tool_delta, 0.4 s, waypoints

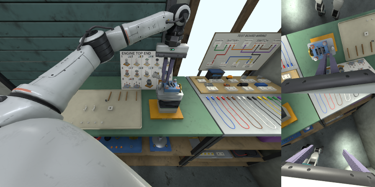R 438 207 25, 0 100 0, 83 0 -56, 128. L 132 274 429, 0 100 0, -99 0 11, 13. Base. Head 34 42. Camera 506, 0 67 74, 100 0 0

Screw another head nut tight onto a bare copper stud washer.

R500500500 L501500499500500501515 B500500500
